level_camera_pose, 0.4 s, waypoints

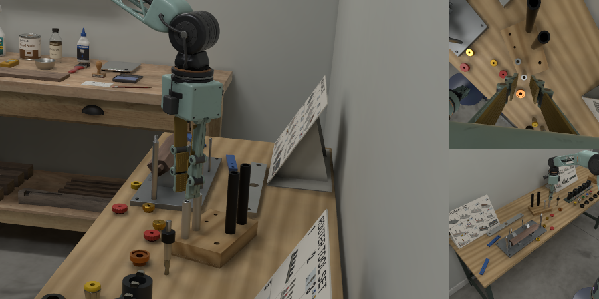R -51 539 1416, 0 100 0, 58 0 -81, 36. Camera 1558, 2 30 95, 100 -6 0
R487635604500600500558500419036

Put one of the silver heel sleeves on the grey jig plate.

R488647604
